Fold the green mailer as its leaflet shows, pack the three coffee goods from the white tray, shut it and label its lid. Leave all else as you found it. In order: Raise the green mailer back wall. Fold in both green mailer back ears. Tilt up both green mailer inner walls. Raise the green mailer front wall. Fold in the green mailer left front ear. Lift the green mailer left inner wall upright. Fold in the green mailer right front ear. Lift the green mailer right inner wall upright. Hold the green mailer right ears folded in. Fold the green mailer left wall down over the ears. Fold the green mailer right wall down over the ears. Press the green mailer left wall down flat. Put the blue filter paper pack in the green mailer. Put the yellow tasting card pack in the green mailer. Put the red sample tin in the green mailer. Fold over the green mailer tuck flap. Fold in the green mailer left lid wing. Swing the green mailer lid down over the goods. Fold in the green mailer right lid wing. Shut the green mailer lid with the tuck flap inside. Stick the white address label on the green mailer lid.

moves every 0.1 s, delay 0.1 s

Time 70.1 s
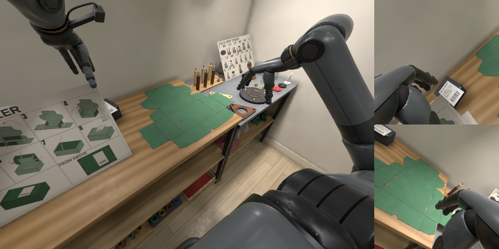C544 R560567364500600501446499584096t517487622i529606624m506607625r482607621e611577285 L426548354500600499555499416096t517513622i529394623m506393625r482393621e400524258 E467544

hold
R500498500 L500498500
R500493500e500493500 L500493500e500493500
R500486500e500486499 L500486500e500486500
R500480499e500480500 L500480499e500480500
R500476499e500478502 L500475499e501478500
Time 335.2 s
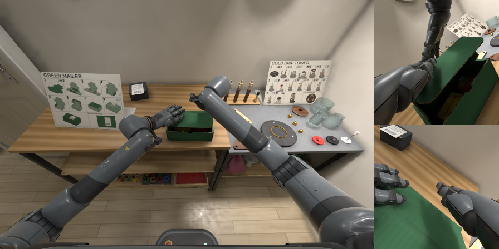C548 R513627379491598484491515598028t558603574i533643596m506653601r478644597e574600292 L482629359525594524451534419027t558397574i533360599m506347601r478356597e406610258 E500549

R485535490495502498500 Li500500501
R494526488499501499500 Li500500501
R499515491500501500500 L501500499i500499499
Rt499500500i500498502
L501500501i500498498
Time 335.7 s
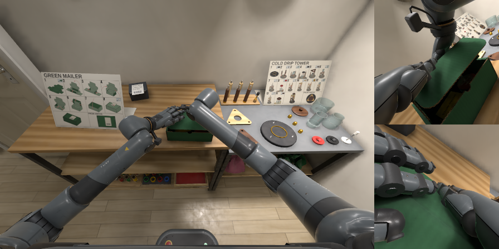C548 R509637376492598482493518598029t557603574i534645594m506654601r478646594e570603290 L482630359525594524451533419027t558397574i533359598m506347601r478356597e406610259 E500549

Rt499501500i500497503m500499501r500497504 Li500499498
R501506498i500497504
Rr500496505
Rt501500500i499496505m500499501r500497504 L500499500
Rt501499500 L499498499i500501500
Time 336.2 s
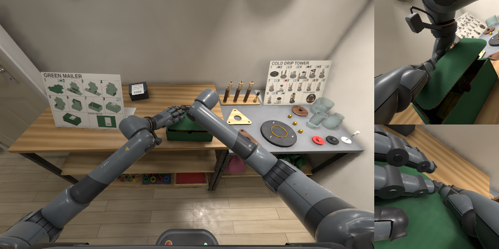C548 R509638376492598482493517598029t558604574i534645594m506653601r478646595e571603290 L483629359525594524451533419027t558397574i533360600m506347601r478356597e406610259 E500549

Rt502499500m500499501 Li500497496
Rt497501500i499495505m500499501
Rt495502500r500496504
Rt499500500i499495506m500499501
Rm500501500
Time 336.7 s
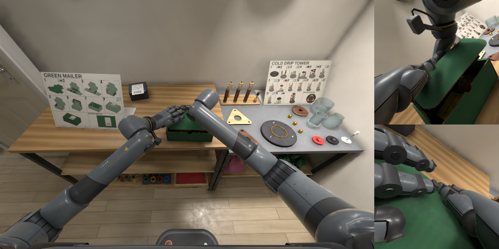C548 R509638376492598482493517598027t556604574i533644595m506652602r478645596e571603290 L482629359525594524451533419027t558397574i533360600m506347601r478356597e406610258 E500549

Ri499495506r500496504 Li500501500
Rt500500501
Rt502499501m500500499
R500504498t500500501r500497502 Li501495494
R500504497m500499500 L499499499i501494492
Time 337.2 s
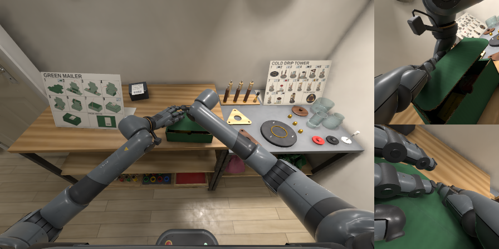C548 R509638376492598481493518598028t559603575i533642598m506653602r478641600e571603290 L482629359525594524451533419025t558397574i533362602m506347601r478356597e406610258 E500549

R501503496498499500500m500501499r500498502 L498495495501499500500i501494492
R502503496t501500499m500501498r500499501 L499492489501498500500i500497495
R502504496498499500500t500500499i500498502r500500501 L504494479501498500500i500501500
R502503497t499501499m500501498r500501500 L510499470501498500500
Ri500499501r500502498 L515503463501497501500
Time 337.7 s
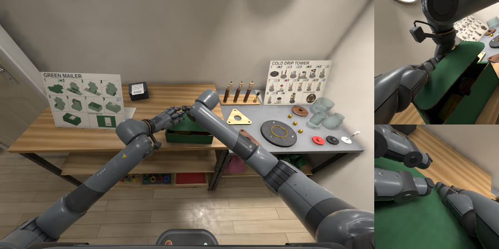C548 R510638375492598481492519598027t559603574i533641598m506652603r479641601e571603289 L484627350524593526454535418026t558397574i533361602m506347601r478356597e406613251 E500549

R502503498t499501500r500503497 L516505461501497501500i501496494
Rm500502497r500503497 L515507464501497501500
Ri500500501m500502496 L512510469
Rt498500501i500500501m500502496 L507513478500499500500
R501502499t499500501i500499500m500502496 L503517488
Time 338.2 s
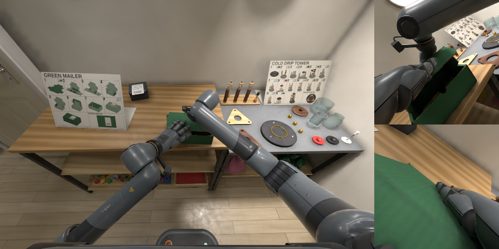C548 R510638375492598481492519598027t558603574i533642597m506652603r478644597e571603289 L490631333522593529457536417027t558397574i533360600m506347601r478356597e412617234 E500549

Ri499497503m500502495 L501519500i500501500r500500499
Ri500499500m500503494 L501519507
Rt501500500m500503495 L501516510r500501501
Ri500500499m500500501 L501513511i501495494
Rt499500500i500500498m500498504 L501511512
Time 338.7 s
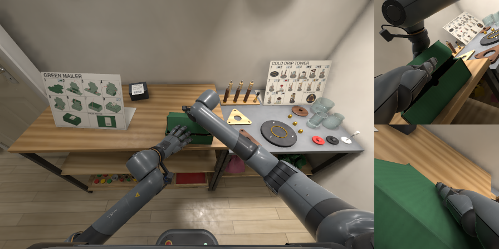C548 R510638375492598481492519598029t559603574i533642598m506656597r478644597e571603289 L491639334522593529457536417025t558397574i533363603m506347601r478354594e414618233 E500549

Rt498501500i500500498 L500510514
Rt499500500i499496502 L500509515r500503504
R501505499501500499500i500499498 L501510512i500501500r501504505
R501511499509500499500 L500515504i500497497r501504505
R501515499515500499500i500499499 L500519496i500501500r500504504
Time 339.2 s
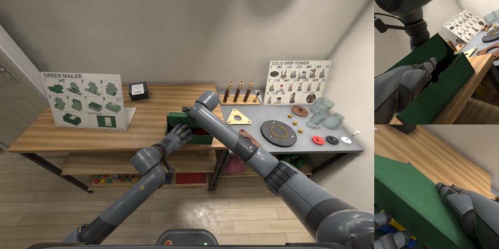C548 R510640375493599486493513599027t558603574i533641596m506653601r478644597e573605287 L491645340522593530457537417026t558397574i533361602m506347601r478357598e415619236 E500549

R501517498516500499500t499501500i500500501 L500519493i501496495
R500515499513500499500 L499515495
R500510499507500499500t499501500i500501501 L499508498m500500501
Rt500500499i500499502 Lr500498498
Rt501500500i500499502 Lr500497498
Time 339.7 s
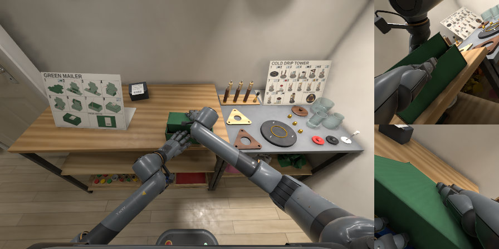C548 R509644375493600506493494600028t558604574i533643596m506653602r478644597e575609280 L491651337522593529457536417026t558397574i533360600m506348602r478359600e416619233 E500549

Rt499500500 Lm500499498r500497497
R500505498t499500501 L495496497i500501500m500499499
R499507495501500499500i500500501 L481489484499502500500i500497496m500500499r500499499
R499508492504501499500t500500501 L467483474499503500500r500497496
R498509492505501498500 L459481475499504499500
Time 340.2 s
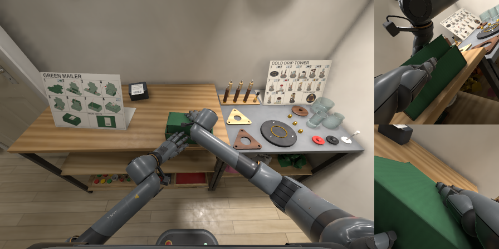C549 R509645374493599508493491599029t558603574i533644595m506653602r478645597e575610279 L485648332522593528456535418026t558397574i533361602m506347602r478359601e411617230 E500549

R499509494505500498500i500498503 L457482481498504499500r500496495
R500510498505500499500t497501500i499497504 L456484489498503500500r500497496
R501511500505500499500i499496504 L460486495498502500500i500501500
R501512501507500498500t499500500 L472489498498502500500i500497496r500498498
R502514502509500498500 L484493499
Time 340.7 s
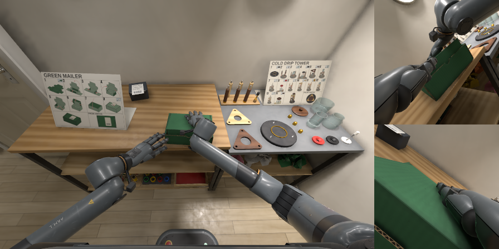C548 R508648374494597522494477597028t557604574i533643596m506653602r478645597e576613274 L463639325525594524451534420026t558397574i533362602m506347601r478357600e387593223 E500549

R502515503510500498500t501499500i500499501 Lr500497497
R502515502510500498500r500499501 L499500500499500500500r500498497
R502514503509501499500t499500500 Li500501500
R502513503508501499500t500499500e499502495 Li500497496r500501500
R503512503507500498500t501500500e499502496 Lr500501501
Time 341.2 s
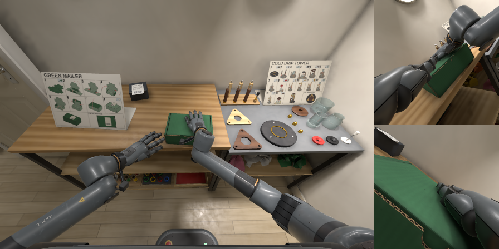C548 R508651376495592540493460591029t557603574i533643595m506653601r478645596e575616270 L461638325525594523451533419026t558397574i533361602m506347601r478355596e385591223 E500549

R503511503506500498500t501500500e498503495
R502511502505501499500t501500500i500498502e497503496
R503511502503501499500 Li500501500
R503512502503500498500t500500501
R505507504501499498500
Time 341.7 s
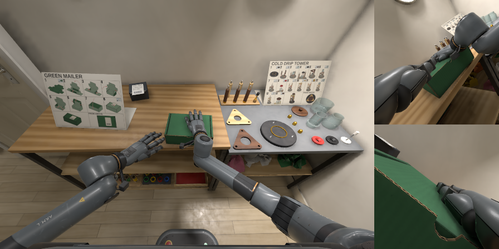C548 R508652378495586550493449586027t558603573i533641598m506653601r478644597e574617268 L461638325525594523451533419025t558397574i533362603m506347601r478356597e385591224 E500549

R509493506497498498500t500500501i500501499 Li501495494
R518478506494495498500t500500501
R526470497492489498500r500500499
R534471485492484497500t501500500e557470501
R541474475492480497500t500500499e568457496
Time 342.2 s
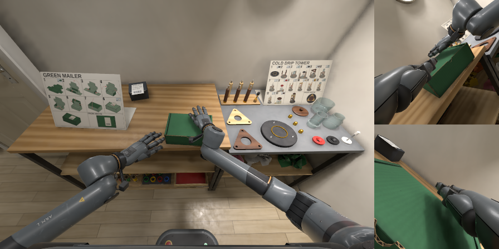C549 R519643376493592539478461589028t559603574i533642597m506653601r478643597e591609269 L461638325525594523451533419026t558397574i533360600m506347601r478356597e385591222 E500549

R545478470491478496500t499500500r500501500e570443493 Li500501500
R546480469490477496500t499500500r500500501e565429492 Li500497496
R545481470490478496500t498501500r500500501e554419493
R541482472491480497500t497502500e540415495 L499500500
R537484475492481497500t499501500e526417496
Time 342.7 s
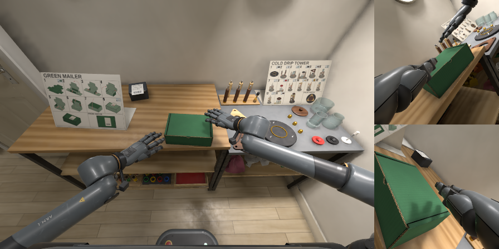C548 R541634361489597521445476580028t559603574i533642597m506653601r478644597e617581266 L461638325525594523451533419026t558397574i533360601m506347601r478356597e385591223 E500549

R526489484494488498500e512444498 Li500501500
R511495494e503476500 Li500497496
Rt501499500
Rt501500500
R500500500t499500500
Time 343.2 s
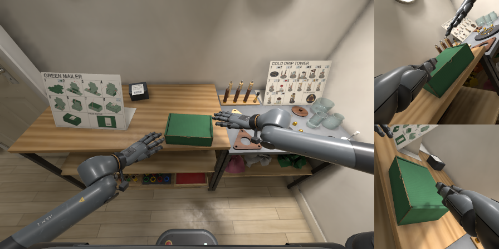C548 R551631355489599513434483573028t559603574i533642597m506653601r478644597e624557265 L461639325525594523451533419026t558397574i533360600m506347601r478356597e385591223 E500549

R501499499 L501500500
Lt501501501i500501501
R500500500 L500500500t516514508i499507507m500504505r500501501
Lt522542526i498518515m500516514r501508508
Lt506571542i497524517m500533520r502521517
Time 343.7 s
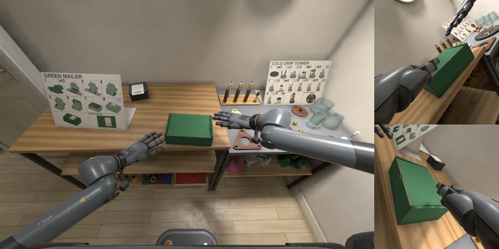C548 R551630355489599513434483573028t558603574i533642597m506653601r478644597e624557265 L461639325525594523451533419033t573410582i532369609m506352607r478358599e385591223 E500549

Lt466589542i497524514m500535517r503527519
Lt441578525i498515508m500525510r502521513
Lt454548508m500515504r502517508
Lt476524497m500508501r501511504
Lt488510497
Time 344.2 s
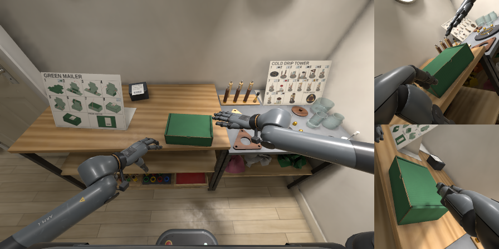C548 R551630355489599513434483573028t558603574i533642597m506653601r478644597e624557265 L461639325525594523451533419096t526506624i529394623m506390625r482388619e385591223 E500549

hold
B501500501
B510500501
B525500500
B539500499
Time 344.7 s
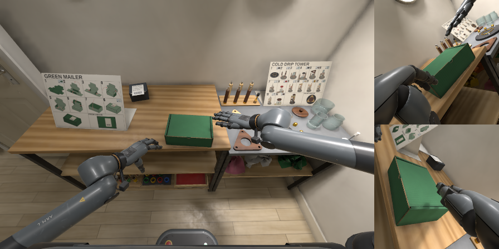C548 R551630356489598514434482573028t558603574i533642597m506653601r478644597e624557267 L461638326525594524451533419096t517513622i529394623m506393624r482393621e385591225 E500549

B546500500
B544500500
B535500500
B519500500
hold
